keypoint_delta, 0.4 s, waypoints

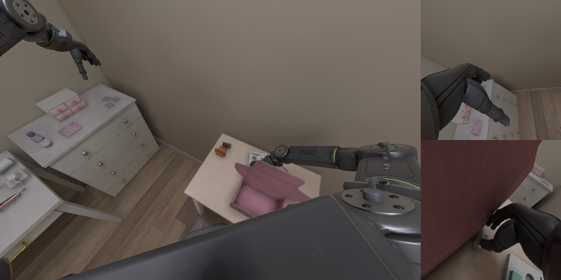R 222 706 271, -5 96 -26, -99 0 17, 29, tips 13 19 104, 20 60 105, 5 61 105, -9 34 55, -18 33 49. L -429 261 503, 0 100 0, 4 0 -100, 81, tips 13 10 103, 18 -89 104, 3 -90 105, -11 -90 102, -24 -88 86. Base. Head -15 54. Camera 1560, 0 81 59, 100 0 0

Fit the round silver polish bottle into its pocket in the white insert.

R500525499497500503505500502t500499501i500499500m500499501r500499500l500500501 L500500500 B500500500
